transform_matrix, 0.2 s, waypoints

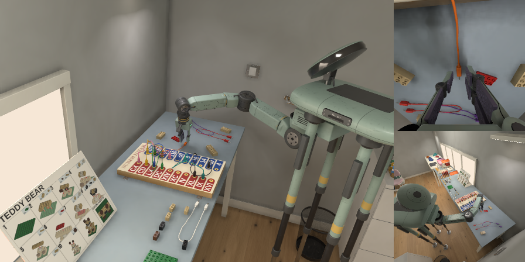R 760 307 827, 13 -22 -97, 87 50 0, 26. Base. Camera -531 1322 1749, 67 -57 -47, -62 -78 7
matrix: -0.484 0.865 0.131 0.760 0.836 0.501 -0.223 0.307 -0.259 0.002 -0.966 0.827; gripper: 0.026
base: 0.000 0.000 0.000

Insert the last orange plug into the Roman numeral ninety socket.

matrix: -0.527 0.838 0.143 0.757 0.809 0.546 -0.216 0.309 -0.259 0.002 -0.966 0.813
